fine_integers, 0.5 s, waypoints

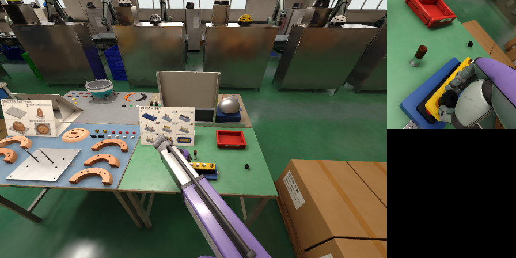R 608 352 116, 0 1 -100, 35 -94 -1, 27, tips 16 26 122, 22 67 123, 4 69 122, -12 63 119, -28 64 108. Base. Camera 39 188 894, 74 13 -66, 17 -98 0
60763,35202,11560,-30842,-5568,-12,2692,1561,2620,12196,2222,6733,12318,409,6890,12245,-1221,6287,11937,-2753,6444,10760,0,0,0

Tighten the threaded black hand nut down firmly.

60488,35281,11659,-22405,-22013,55,4055,1527,1948,12170,2122,7633,12218,410,7490,12244,-1221,7487,11937,-2753,7644,10760,5,2,-1
